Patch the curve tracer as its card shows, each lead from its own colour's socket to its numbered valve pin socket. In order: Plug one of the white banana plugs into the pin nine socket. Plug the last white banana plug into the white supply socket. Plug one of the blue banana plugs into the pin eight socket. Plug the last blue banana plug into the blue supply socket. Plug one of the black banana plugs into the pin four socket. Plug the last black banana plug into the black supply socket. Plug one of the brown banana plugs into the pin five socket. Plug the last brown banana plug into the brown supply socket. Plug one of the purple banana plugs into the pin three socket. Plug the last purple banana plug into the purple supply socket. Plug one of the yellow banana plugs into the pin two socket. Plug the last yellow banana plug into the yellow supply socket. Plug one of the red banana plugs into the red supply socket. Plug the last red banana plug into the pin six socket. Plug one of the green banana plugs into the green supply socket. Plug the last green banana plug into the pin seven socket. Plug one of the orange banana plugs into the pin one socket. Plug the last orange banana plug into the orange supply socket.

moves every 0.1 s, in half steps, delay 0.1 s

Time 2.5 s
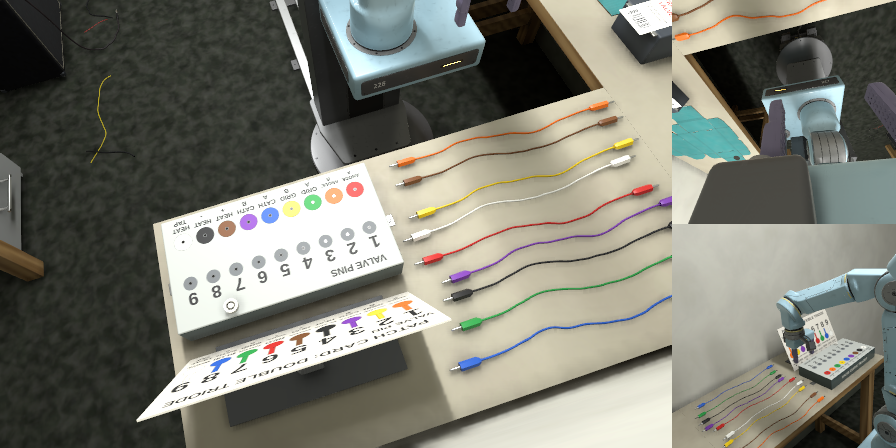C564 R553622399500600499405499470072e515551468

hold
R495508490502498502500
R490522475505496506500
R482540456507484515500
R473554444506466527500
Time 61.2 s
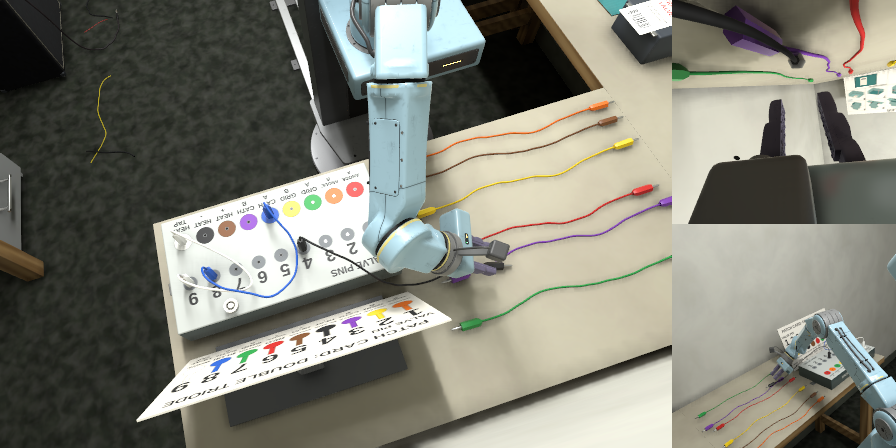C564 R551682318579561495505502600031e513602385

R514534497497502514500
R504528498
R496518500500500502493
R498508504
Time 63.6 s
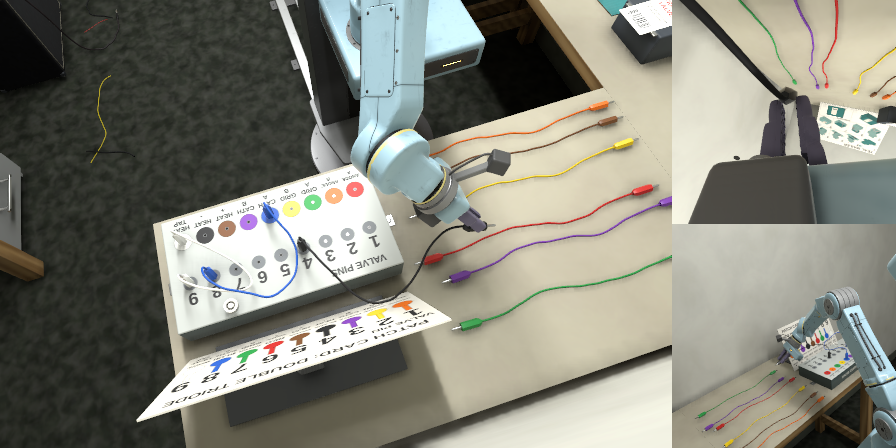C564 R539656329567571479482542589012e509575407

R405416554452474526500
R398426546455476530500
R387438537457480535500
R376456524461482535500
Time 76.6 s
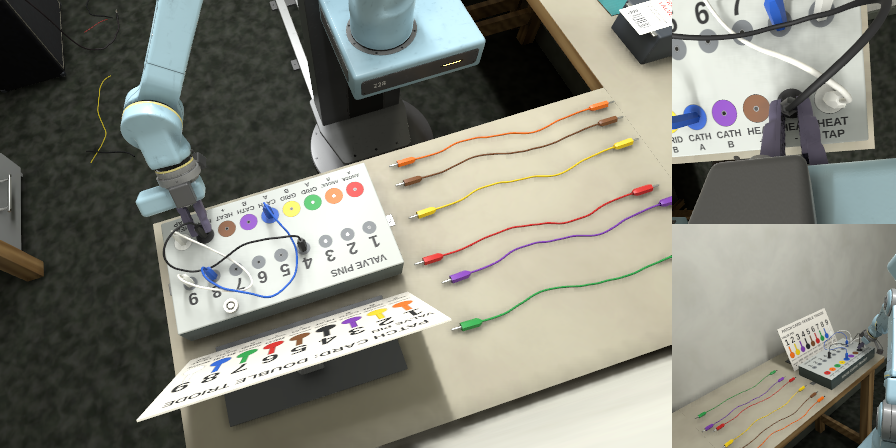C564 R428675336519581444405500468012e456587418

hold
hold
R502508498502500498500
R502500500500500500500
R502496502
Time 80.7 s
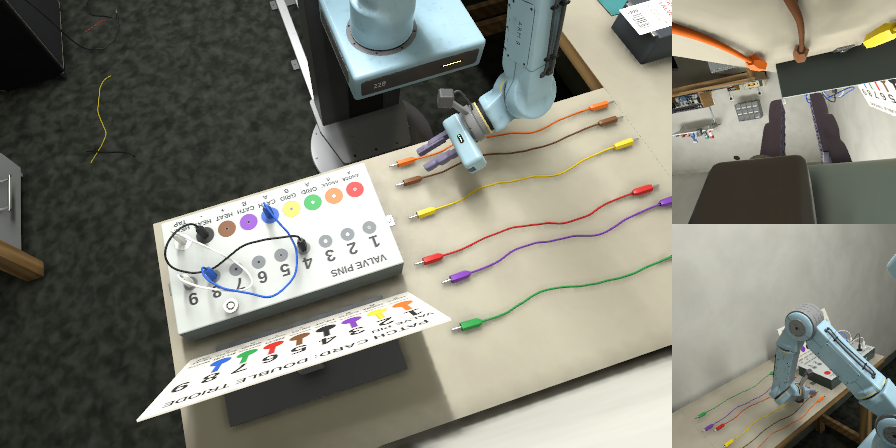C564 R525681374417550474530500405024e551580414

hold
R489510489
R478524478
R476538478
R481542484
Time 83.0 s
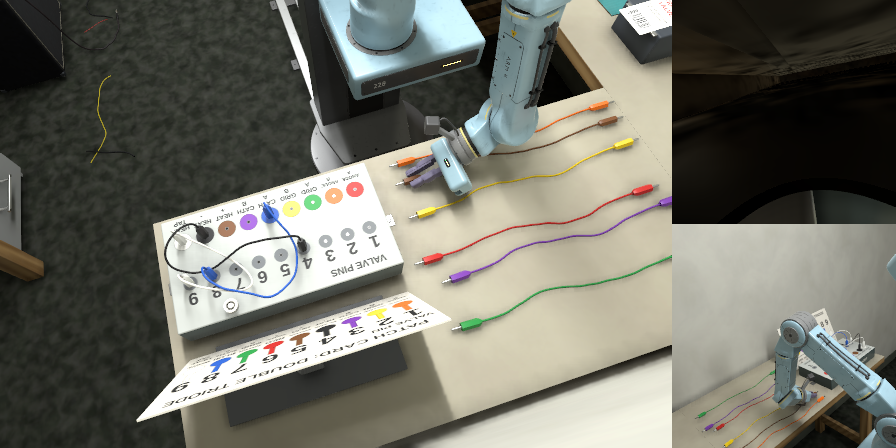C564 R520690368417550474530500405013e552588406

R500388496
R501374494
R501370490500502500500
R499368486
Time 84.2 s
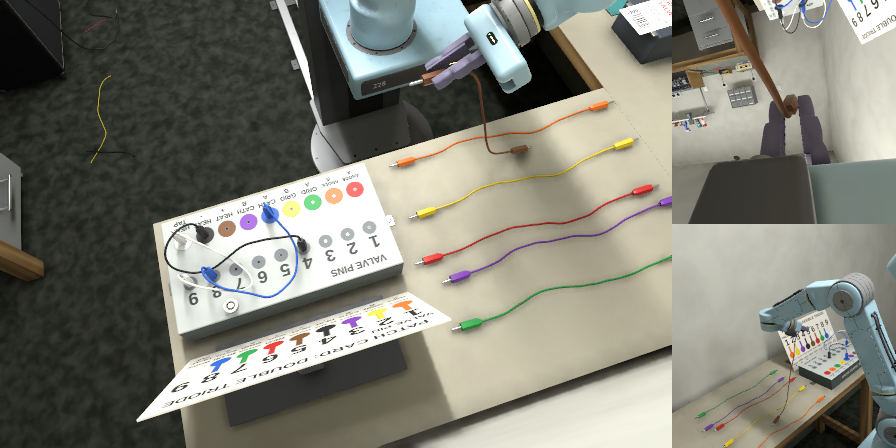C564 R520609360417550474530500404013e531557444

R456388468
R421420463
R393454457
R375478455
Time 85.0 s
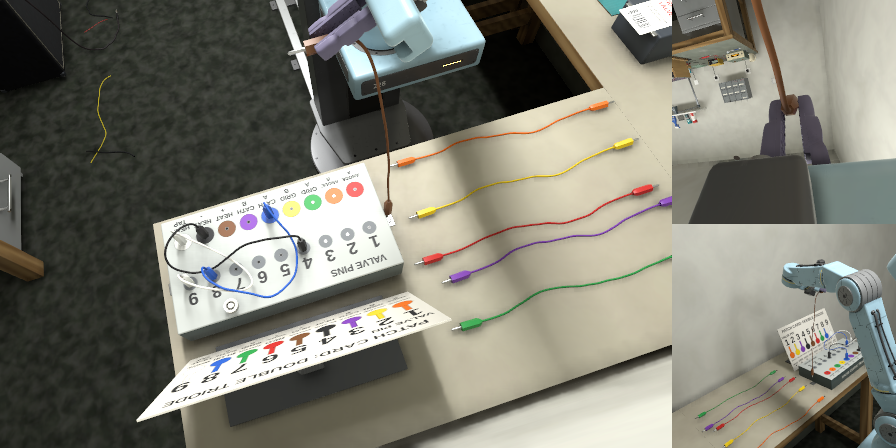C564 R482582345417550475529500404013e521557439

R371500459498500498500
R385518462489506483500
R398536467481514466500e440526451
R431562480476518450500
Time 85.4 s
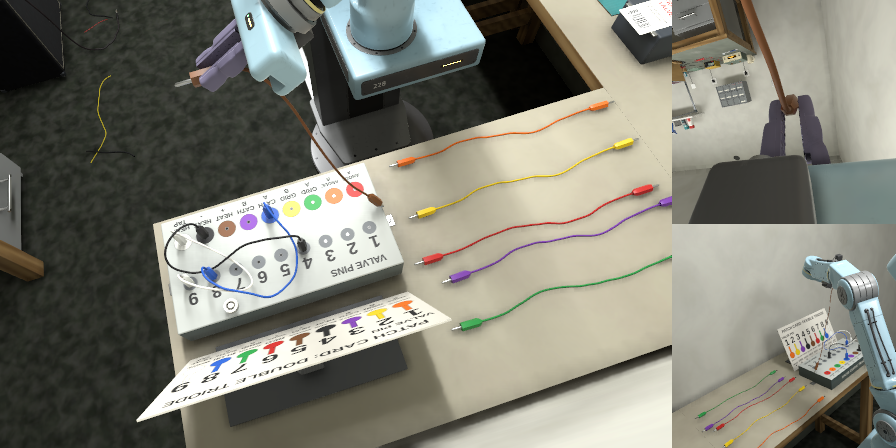C564 R456582336419553475527496404013e513561429

R470582494475520436500
R506588502478520430500
R519592508480524428500
R527592510482530430500
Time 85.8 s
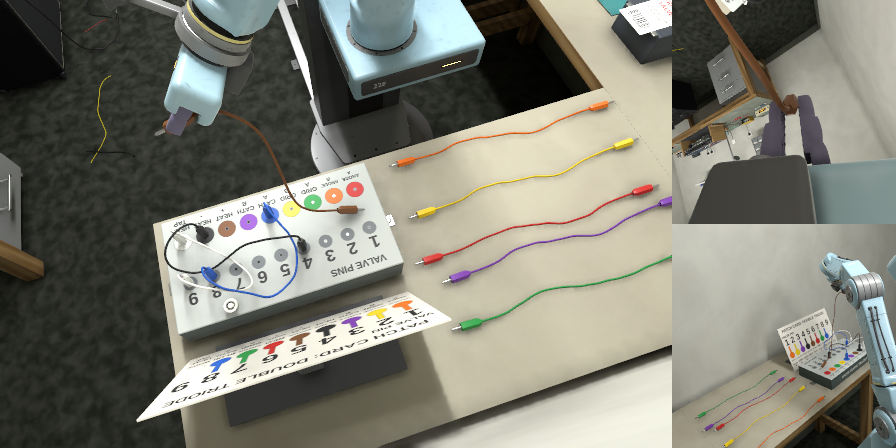C564 R447598334445579474505472404013e502564424

R531588511484534432500
R533588513485540437500
R533590513487546441500
R533592509489552445500
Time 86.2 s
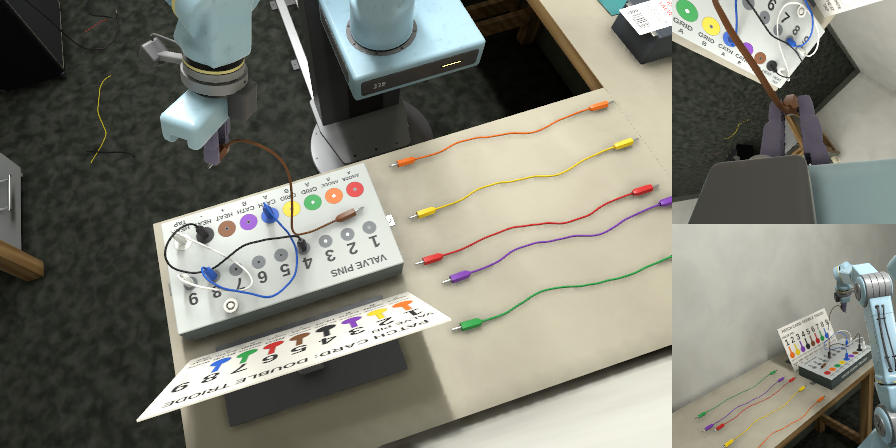C564 R453618337483594471464467413013e495564426

R532590503490556447500
R531586489488556451500
R529584470486558455500
R523578444483558460500
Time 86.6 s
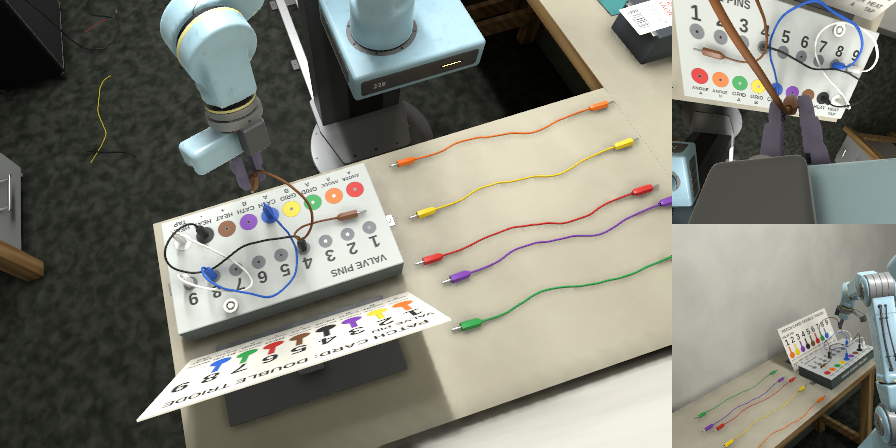C564 R460638337508593464422483439013e491566425

R514572429483550468500
R506590448490532481500
R500602478497512492500
R496582504
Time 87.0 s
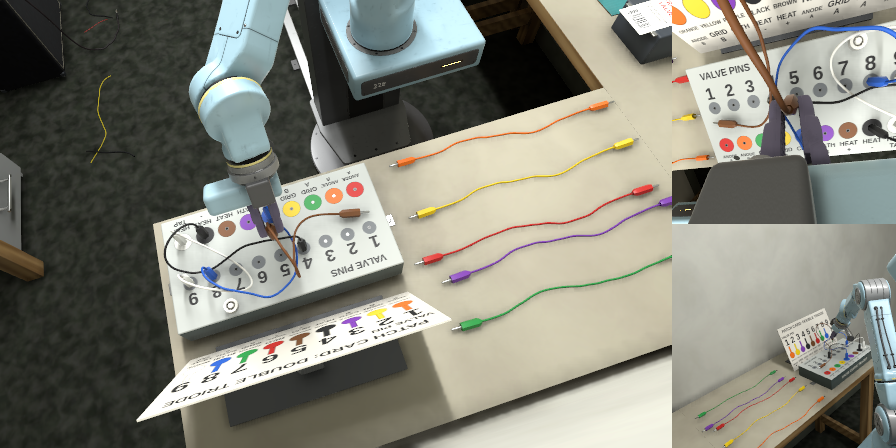C564 R464656325514586450404499471013e486573415

R495550518
R497522516
hold
hold
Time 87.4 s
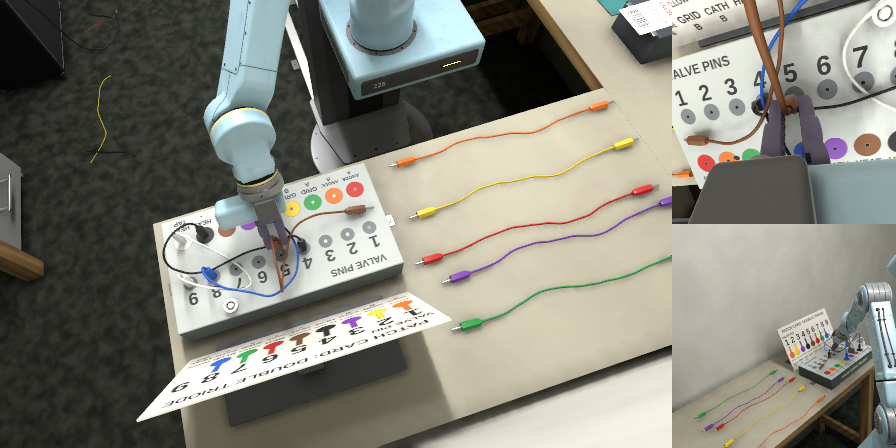C564 R463668327515585450404500472013e481577413

hold
hold
R500506498
R498514498
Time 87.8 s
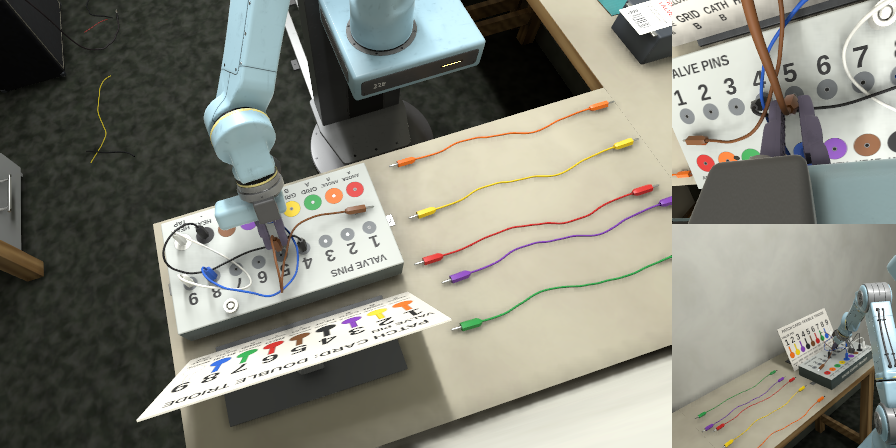C564 R463669327515585450404500472013e481577413

R498518498
R498516500
R500510500
hold
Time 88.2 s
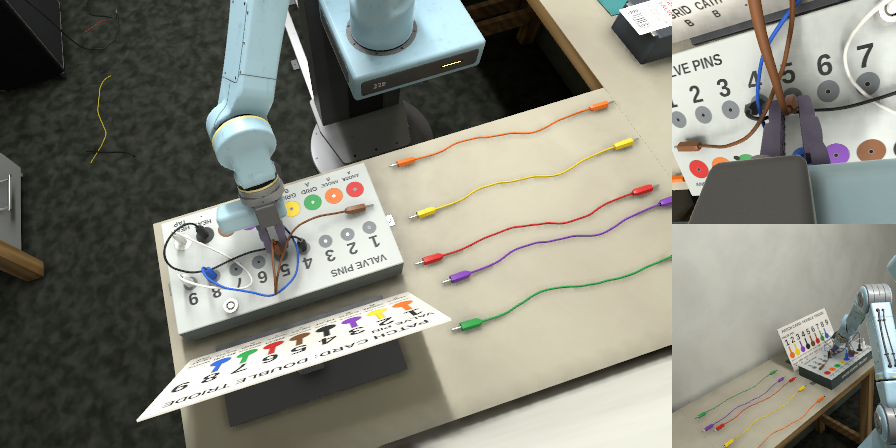C564 R463672326515585450404500472013e480579411

hold
hold
R500510500
R500522500
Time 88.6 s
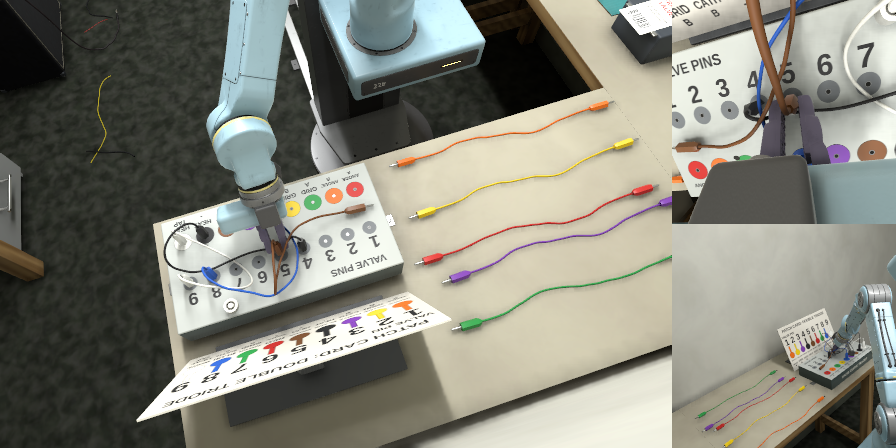C564 R463672326515585450404500472013e479579411

R502530496502500500500
R502532494504500498500
R502526494
hold
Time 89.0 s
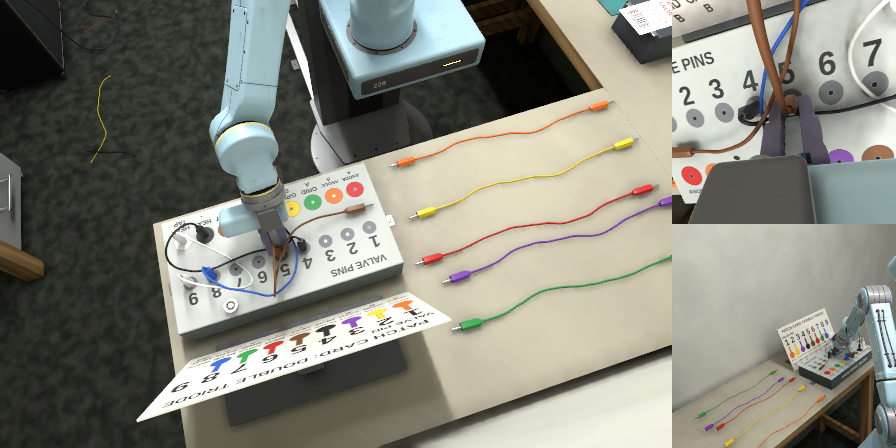C564 R463676326515586451404500472014e479580410

R502518496502500500500
hold
hold
hold
R500508500
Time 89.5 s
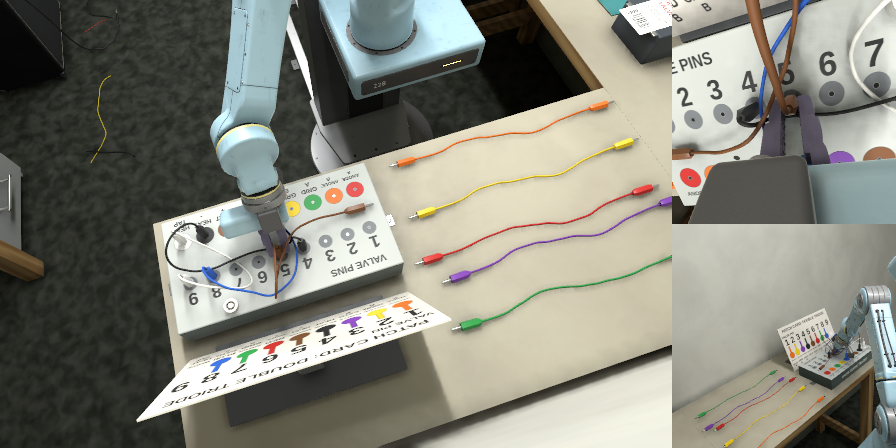C564 R463676326514586451404500472013e479581409

R500498502500500500500
R500496502498500500500
hold
hold
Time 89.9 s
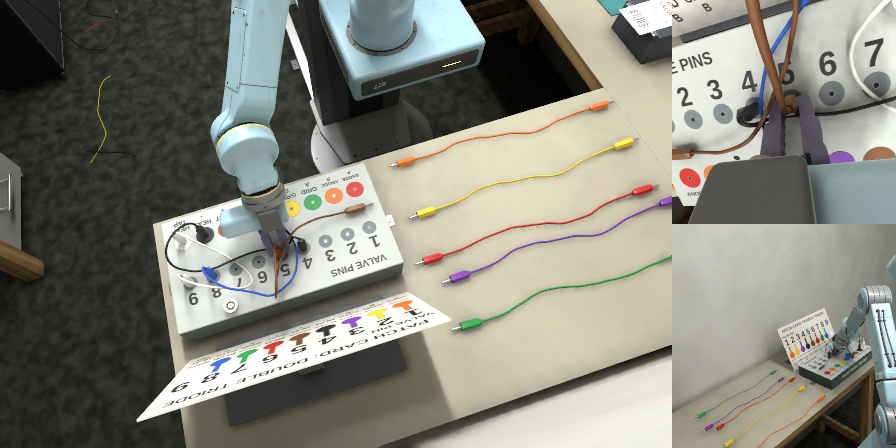C564 R463676326514585450404500472013e478580410

hold
R500496502500500500510
hold
hold
hold
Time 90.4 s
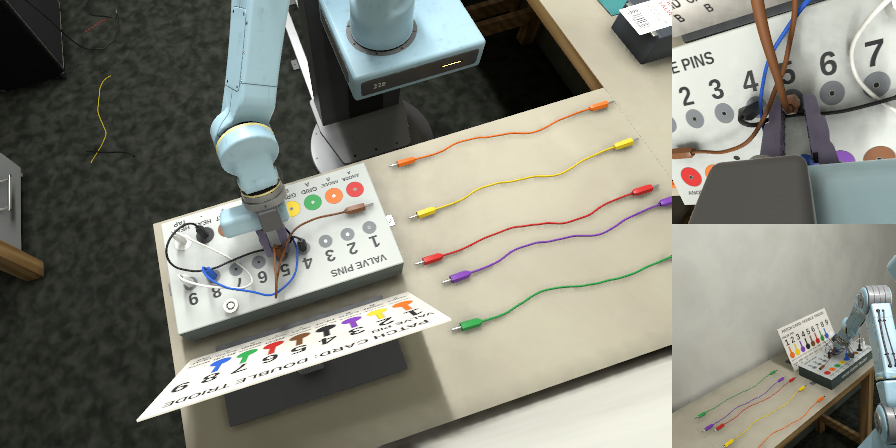C564 R463675326514585450404500472023e478580410

R500494504
R499474514
R498448526501504494500
R495424536500516482500
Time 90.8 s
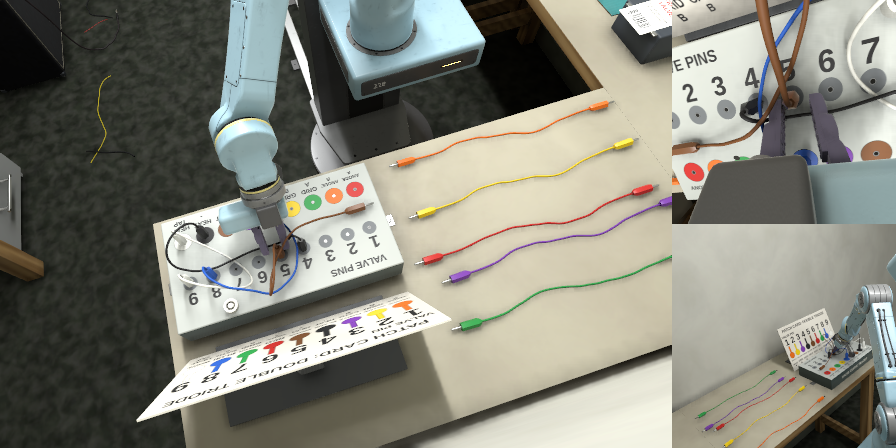C564 R463673328514586450404500472024e479578412

R493414538503528466500
R495414534508536451500
R494418528511540441500
R494418524515542437500
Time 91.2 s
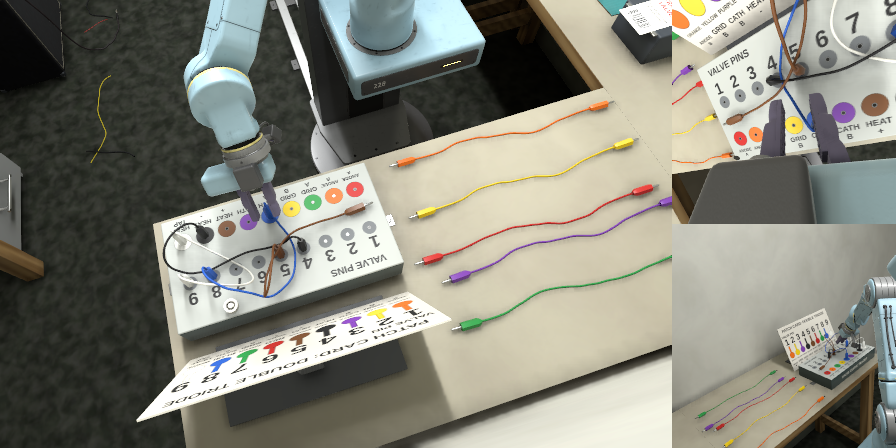C564 R462655335524582448403523491024e481570422

R498418522521542438503
R512426519527536438503
R529446516535532441504
R546490506545524446500
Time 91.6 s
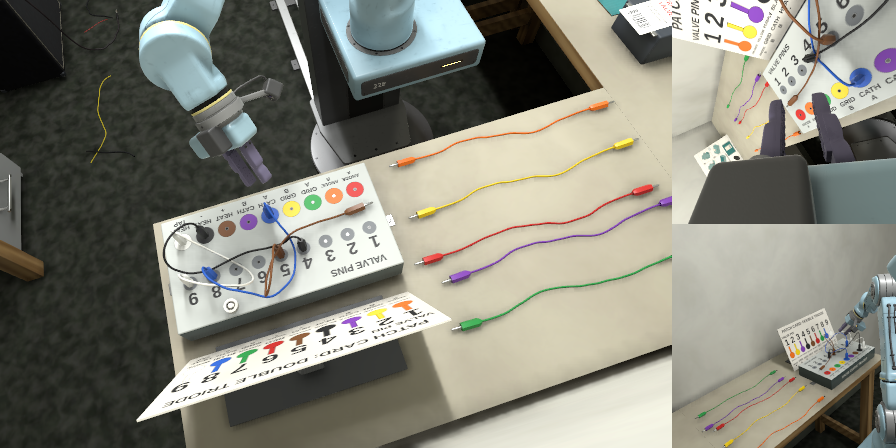C564 R462638340545573449426563525027e481567428

R556524499553518448503
R555542495558514451500
R549544494562514457500
R547548492565516461500
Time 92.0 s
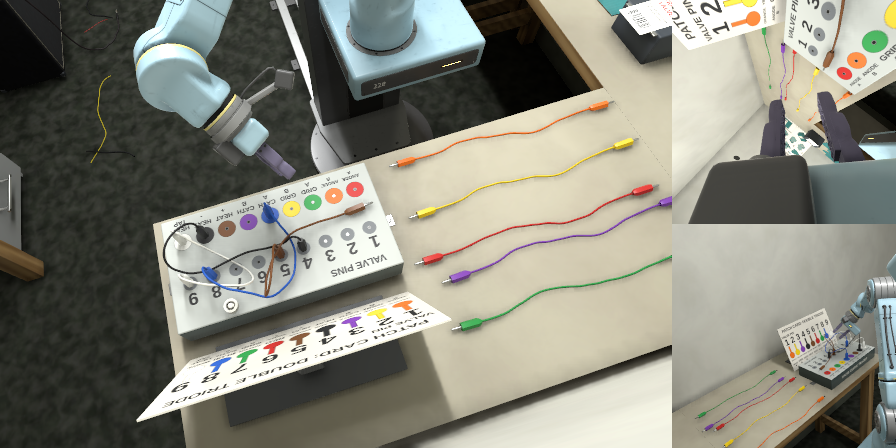C564 R473640341566568467460569561031e479572420

R545548492569516466503
R539548493569516472500
R537554495568516476500
R535560495564514477500
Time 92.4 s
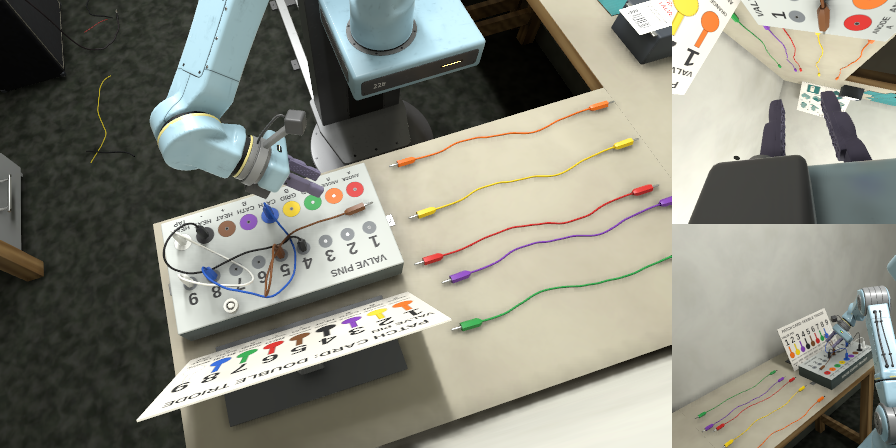C564 R482650340580560490484536592034e478583407

R528562496552510482500
R516560497529504492500
R510546501
R504522500
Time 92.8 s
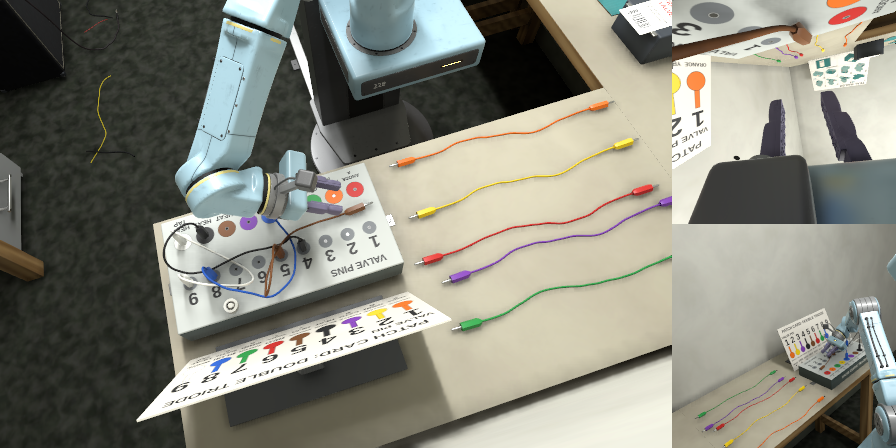C564 R488664339586550505494500600034e478595397

hold
hold
R515510507500498500497
R531524513
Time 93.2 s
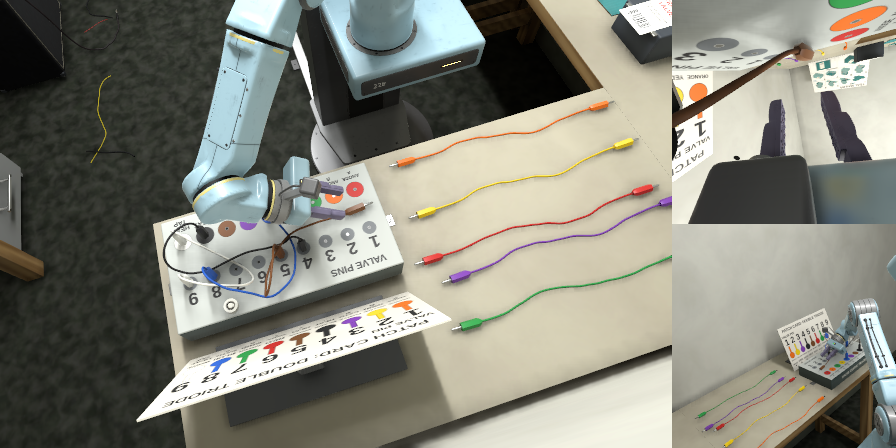C564 R489666339586550505494500600034e478596396

R533536513500498500500e521504488
R525542510500498500500
R516538505500498500500
R506528502500498500493
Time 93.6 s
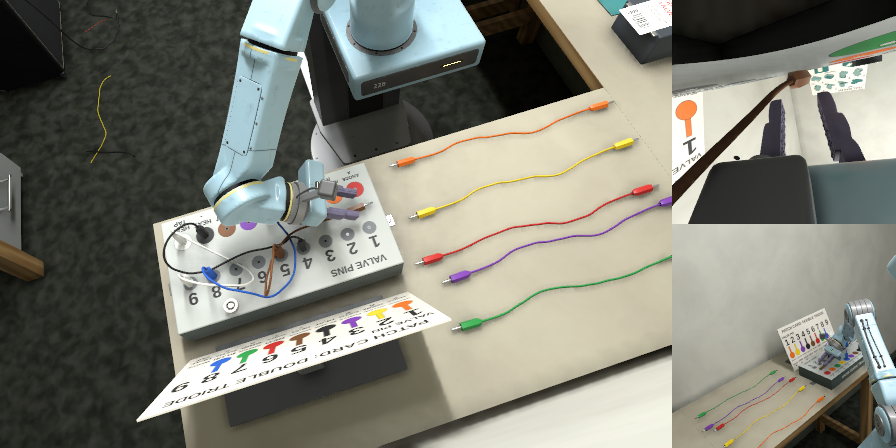C564 R495673341586550506493500600031e481597394

R500514504
R499504506500500500493
R499500508
R499500508
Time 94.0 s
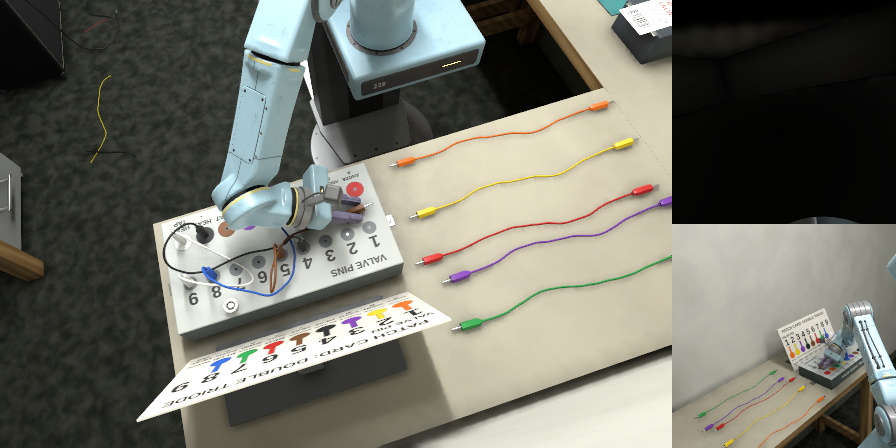C564 R496677342586550507492500600018e481598393

hold
hold
R500500500500500500491
R500500500500500500491
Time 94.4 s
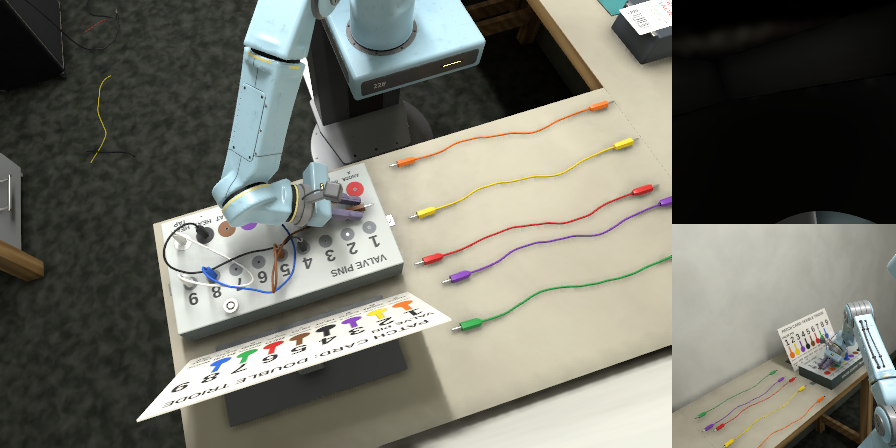C564 R496677343586550507492500600018e481598393

R500500500500500500493
R500500500500500500493
R500500500500500500493
hold
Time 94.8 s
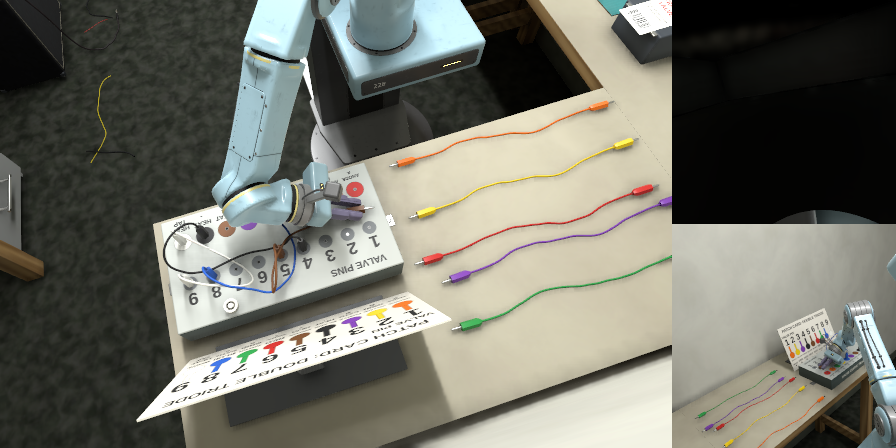C564 R496677343586550507492500600014e481598393

hold
R500478500498500500500
R498452500490500501500
R492428501471494508500
R484416501453490512500
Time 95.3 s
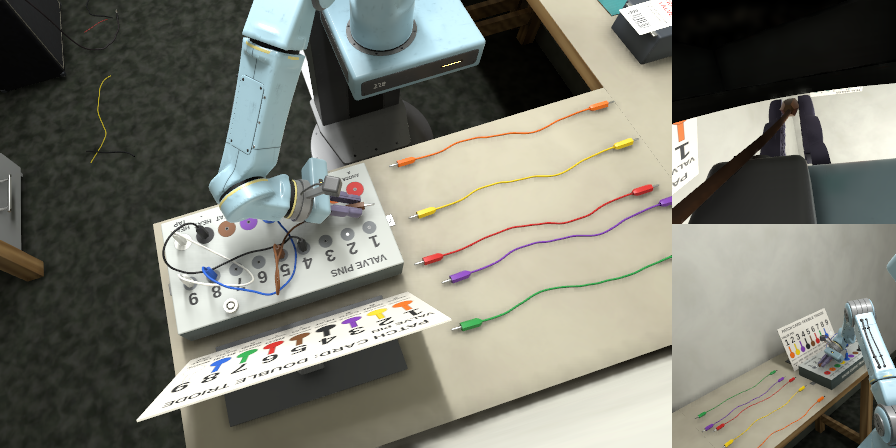C564 R496672343586551505492504600014e482594396

R474412500440486517500
R466420499436484521500
R458426498434484525500
R450430500433484529500
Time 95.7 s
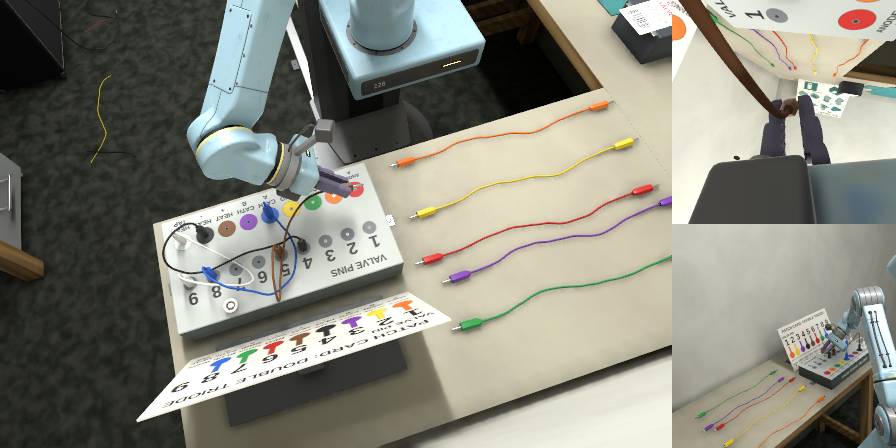C564 R490654343579560491479541589014e483580408

R446432497435484533500
R444434497439484535500
R440434499441484539500
R434438500442484541500
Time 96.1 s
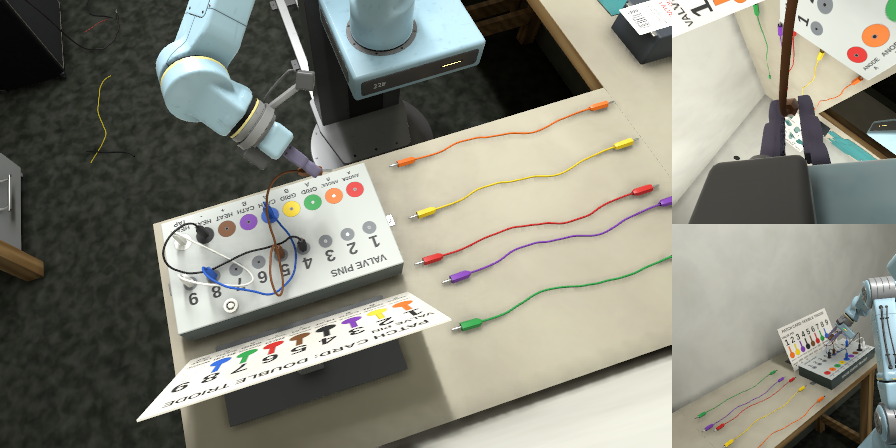C564 R479639343567568468456570556014e483570422

R427444504446486546500
R419452509450486548500
R406462518453486554500
R398482524459488557500
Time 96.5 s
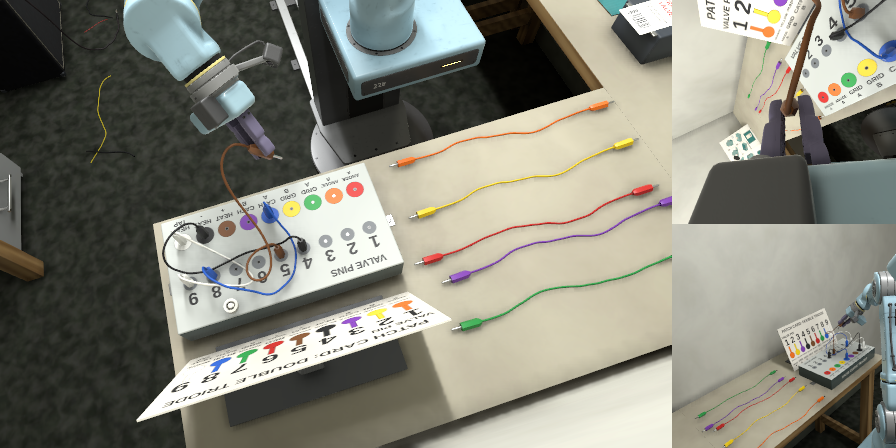C564 R463627344548570447427565520014e483564433

R400522524469486558500
R410566521479480554500
R439602513490472551500
R465624507498468548500
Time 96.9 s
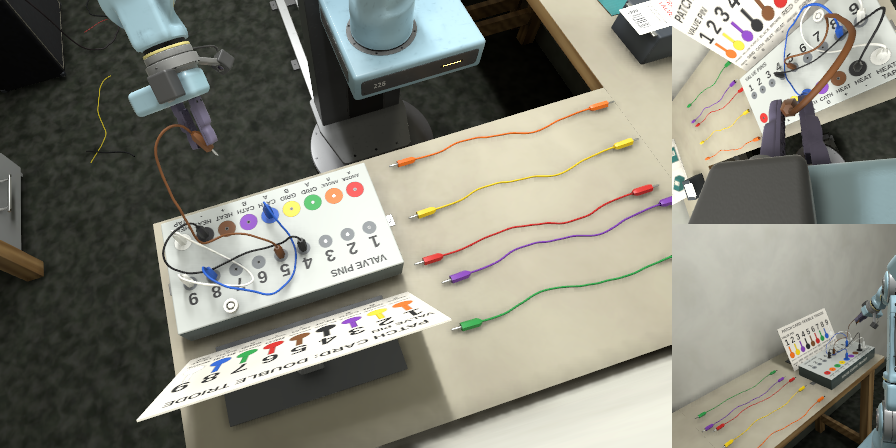C564 R442630349526571434405531497014e479563438

R482632500503466540500
R489626493503470530500
R494614475504482518500
R505590458503494506500
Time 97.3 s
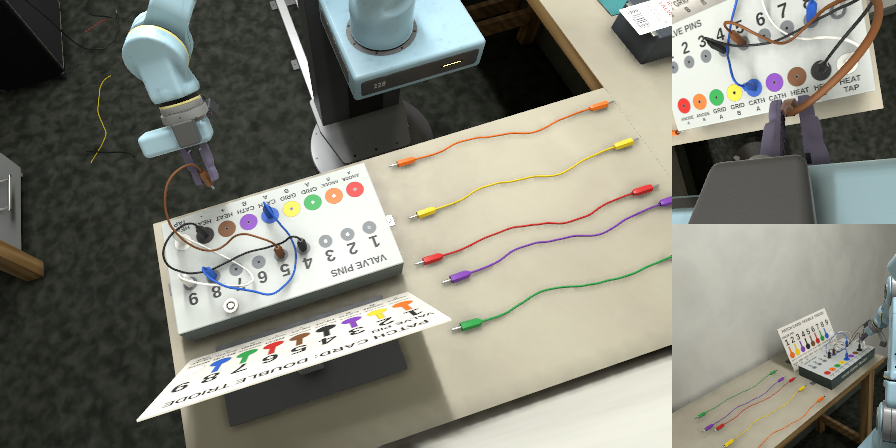C564 R436658349519578440404502472014e469571430

R512552451
R514516457
R510500475
R503500492
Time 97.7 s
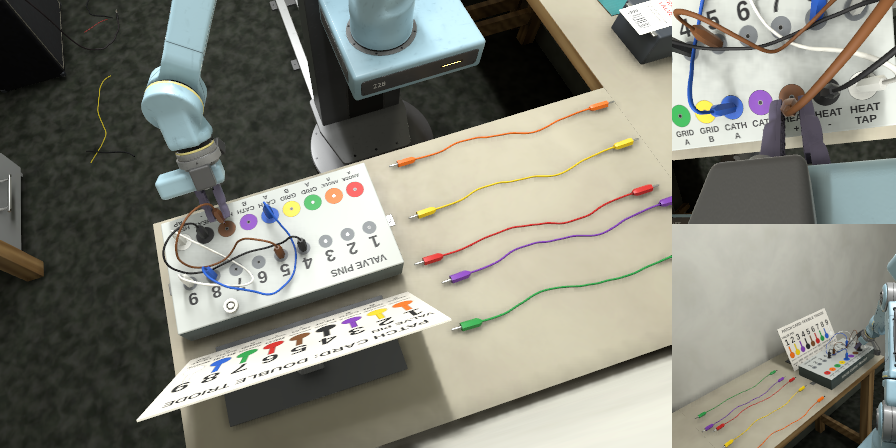C564 R438670340518579442405500470014e465579421

R500500500
hold
hold
R500504502
R500508502
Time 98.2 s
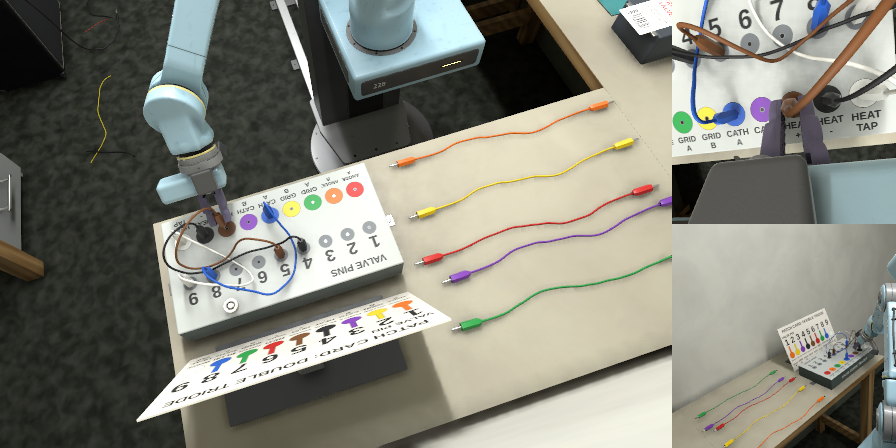C564 R438670339518579442405499470014e465579420

R500514502
R500516502
hold
R500504500
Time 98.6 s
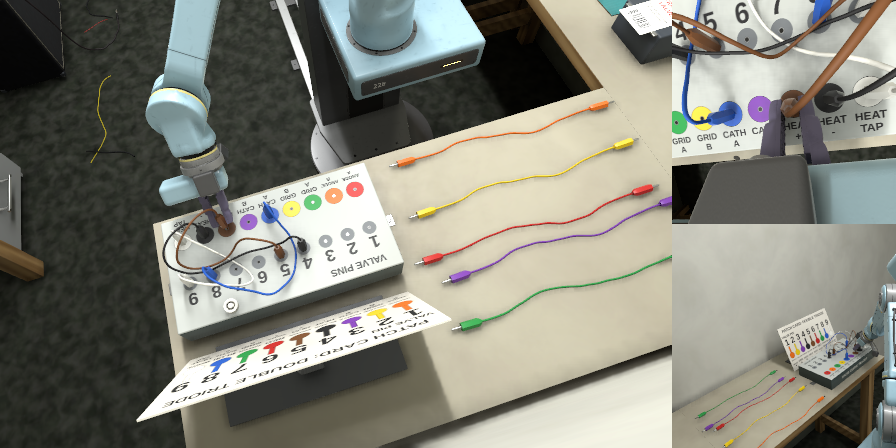C564 R438673339518579442405500470014e464580420

hold
hold
R500510500
R500522498
R500528496502500498500
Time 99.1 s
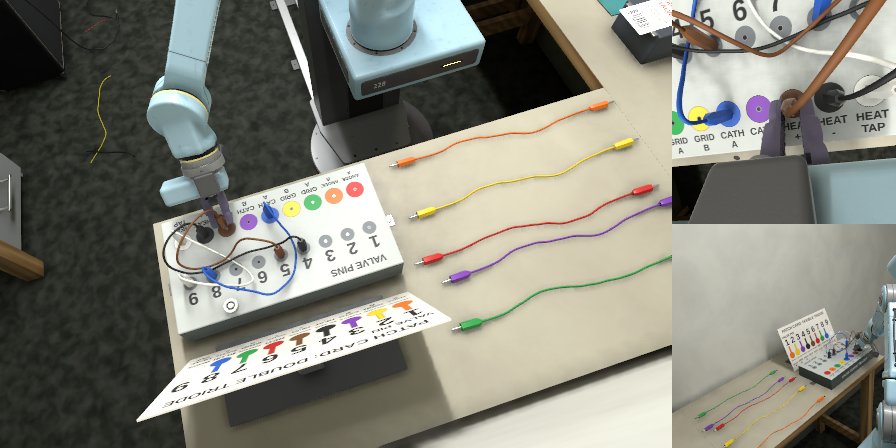C564 R438674339518579442405499470014e464581420

R502528494504500498500
R502524494
hold
hold
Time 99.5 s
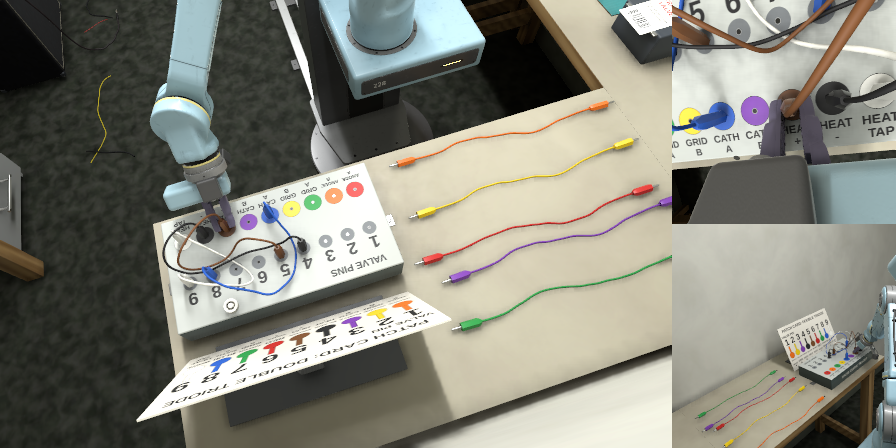C564 R438677339518580442405500470014e463582418

R500508498500500498500
R500500500
R500498500500500500500
hold
hold
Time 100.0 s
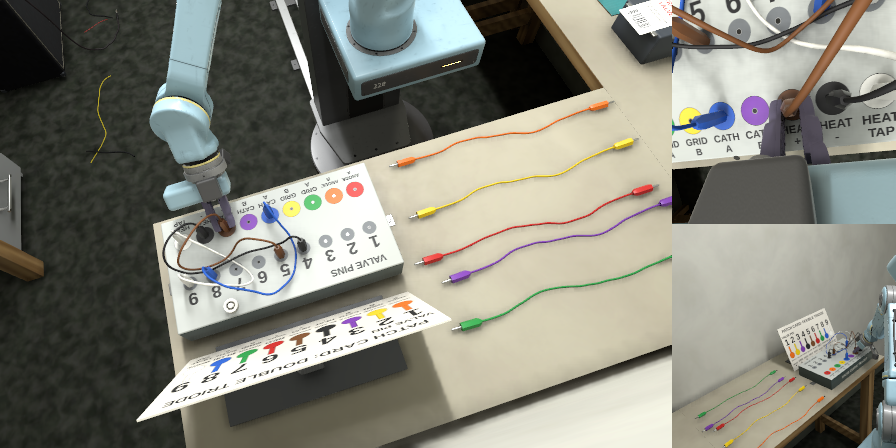C564 R438677339518580442405500470014e463582419

R500496500498500500510
hold
hold
hold
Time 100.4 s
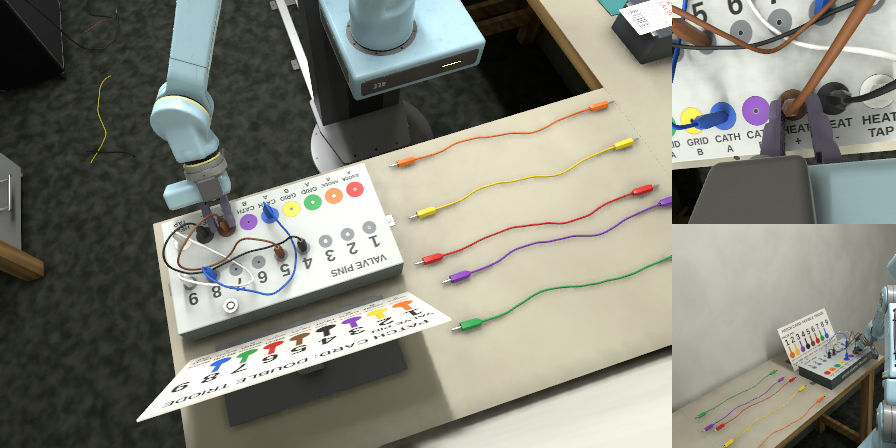C564 R438676339518579442405500470024e462582419

R498490506
R499468516
R496438530500500502500
R491412539499498508500
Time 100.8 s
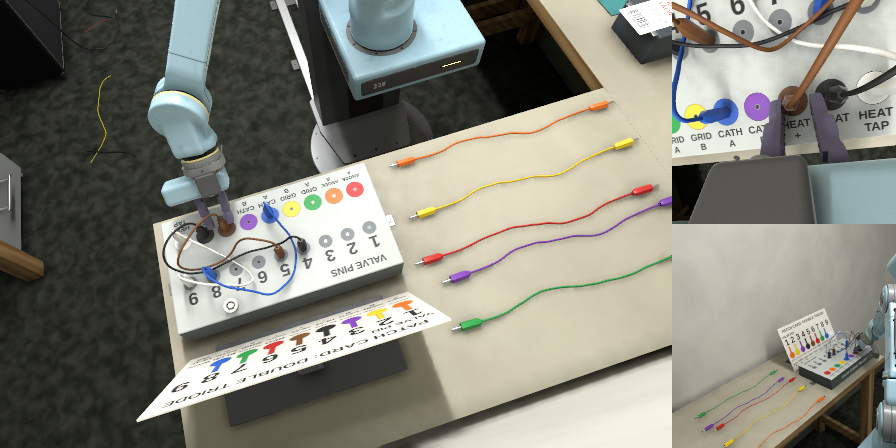C564 R438673340518579442405500470024e464580421

R486392543501494514500
R489380539506486519500
R503378534512478523500
R526384530518474526500
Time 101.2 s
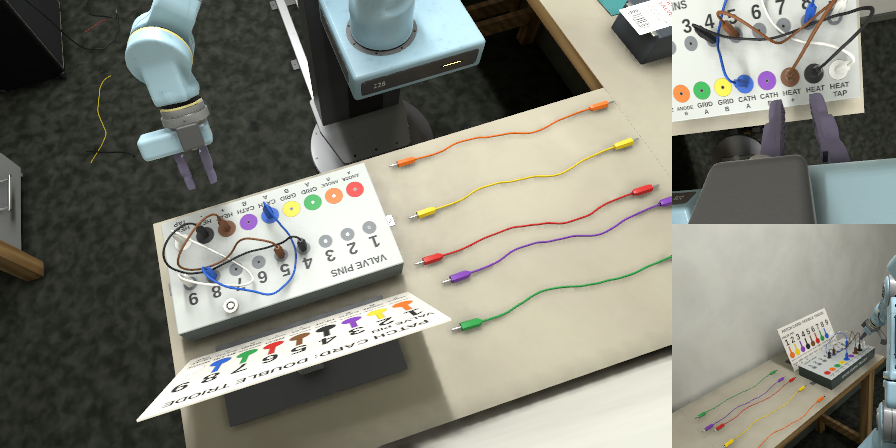C564 R435651349513581444407491465024e474568432

R560412523524468524500
R597450516532460521500
R622486508539456517500
R629506499539454517500
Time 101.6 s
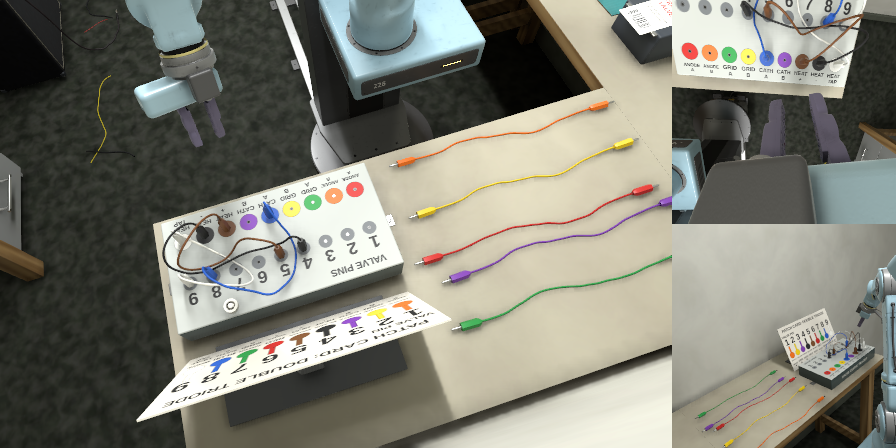C564 R448631355509592462421484442024e488560438

R629520491538450521500
R626528484536450525500
R624534478534452529500
R620536476529452533500
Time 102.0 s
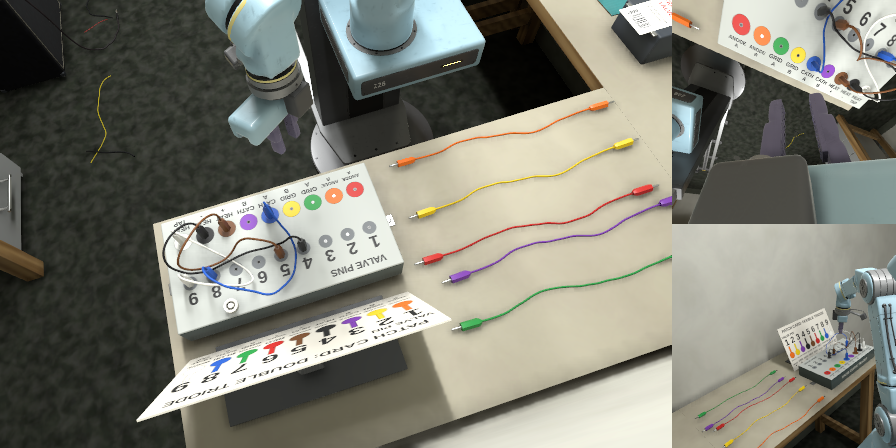C564 R475634353502600491449494414024e498561432

R615538473523454538500
R615540471519454542500
R609542467512458545500
R606548461508460549500e597542448
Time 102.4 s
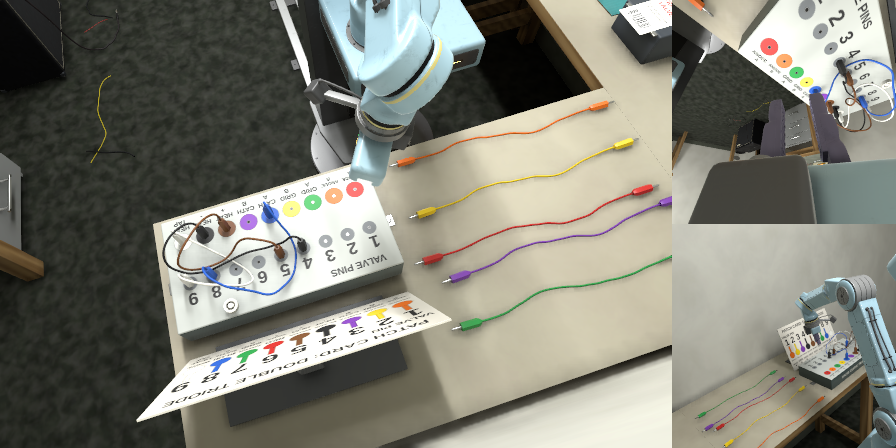C564 R501642347474596506482501402024e512566421

R602556456502464550500e607552449
R599564450495466554500
R587566447490468553500
R585570447484470553500
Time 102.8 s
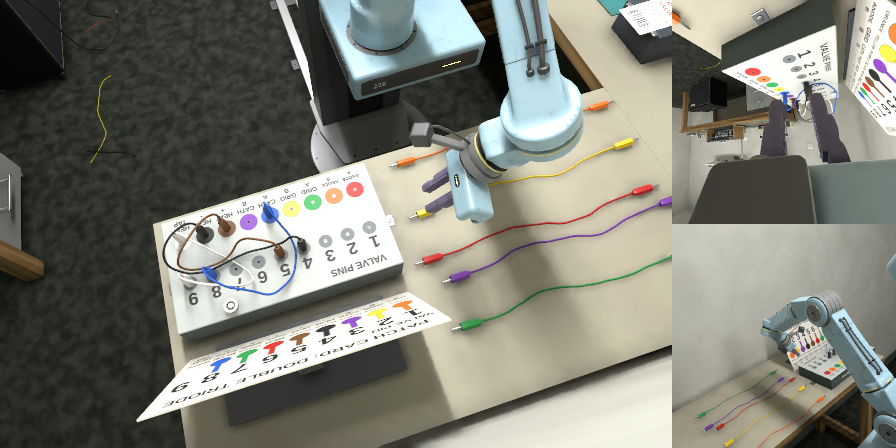C564 R524654338439579496510502400024e535577409

R576580450484474547500
R562590457489480535500
R535586469494488522500
R509568485499496508500
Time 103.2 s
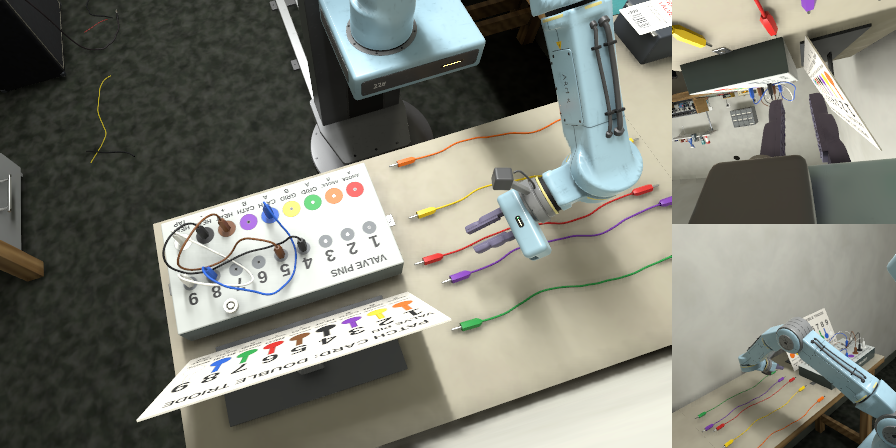C564 R541671327419553475528499404024e557597401

R494544496
R494520499
R498506502500500500500
hold
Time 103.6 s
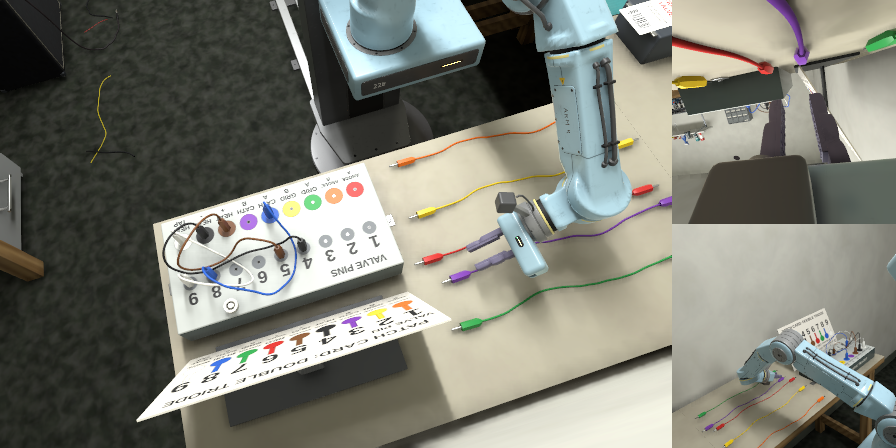C564 R542682325418550474530500405024e561606398

hold
R487510487500498500500
R476524476500496500500
R474536476500496500500
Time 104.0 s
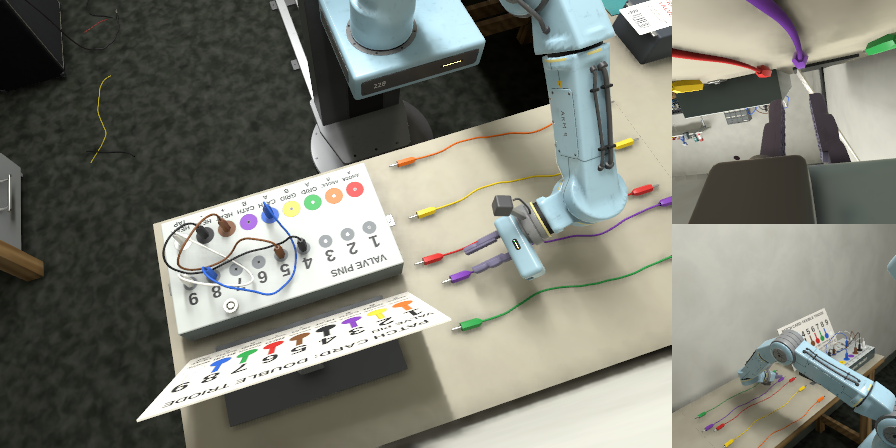C564 R540683323418550473531500405024e561606397

R480540480500496500500
R489536489500496500500
R496528496500498500494
R502514496
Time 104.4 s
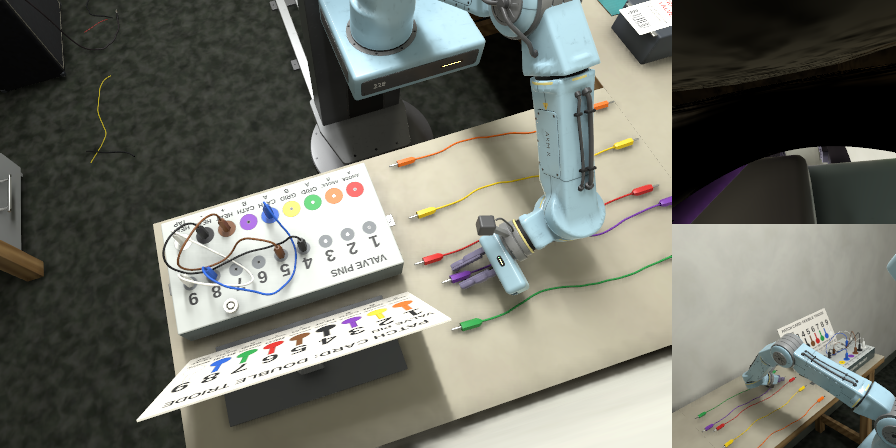C564 R536691320418550471534500406024e559612393

R502504494
R501506494500500498482
R500506496
hold
